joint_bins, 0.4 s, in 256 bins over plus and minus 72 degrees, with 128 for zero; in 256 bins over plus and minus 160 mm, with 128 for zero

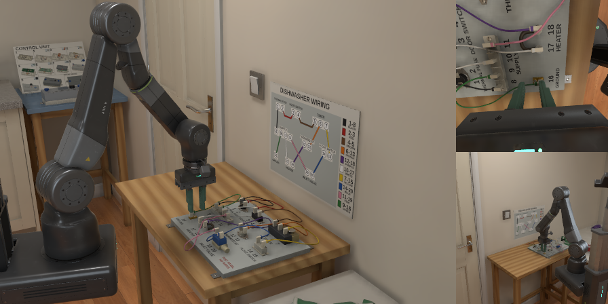R joints -25 31 112 0 38 -80, 411 94 48, 0 0 -100, -96 -27 0, 26. Torso joints 462. Base. Camera 215 -1306 723, 19 92 -34, 98 -21 -1

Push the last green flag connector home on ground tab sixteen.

127 124 127 128 133 129 60 128 128 128 128
